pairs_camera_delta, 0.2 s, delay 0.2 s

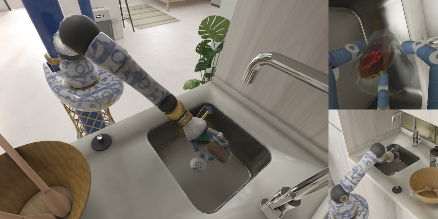R 194 145 603, 73 68 5, -22 31 -92, 61, tips 0 -39 146, 34 19 146, -33 19 146. Camera 710, 3 -69 -72

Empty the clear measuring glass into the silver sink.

position x=-3 y=-10 z=-8 rotation rx=-4.8 ry=+6.1 rz=-6.4 grip=-15 thumb thumb_x=+0 thumb_y=+14 thumb_z=-4 index index_x=-16 index_y=-11 index_z=-5 middle middle_x=+16 middle_y=-10 middle_z=-5
